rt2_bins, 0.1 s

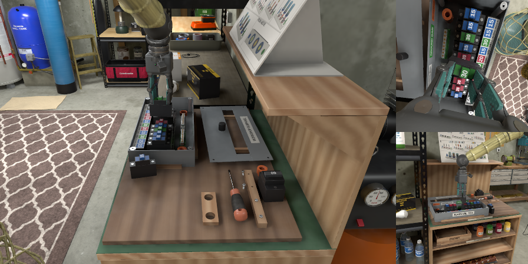R 759 21 170, -1 0 -100, -86 50 1, 41. Camera 471 -845 558, 38 77 -50, 90 -44 1

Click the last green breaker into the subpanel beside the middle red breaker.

0 129 129 126 128 128 131 186
